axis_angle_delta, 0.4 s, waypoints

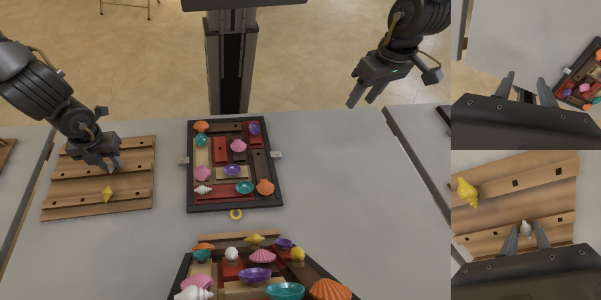R 428 -432 825, 0 0 -100, 3 100 0, 32. L 430 240 981, 0 0 -100, 17 -99 0, 47. Camera 790 -165 1393, -54 9 -84, 15 99 1

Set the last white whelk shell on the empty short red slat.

right position: -0.1 0.0 -0.2; rotation: -0.69 0.05 0.72 0.4; gripper: 2.2
left position: 0.0 0.0 0.0; rotation: -0.11 -0.12 -0.99 0.1
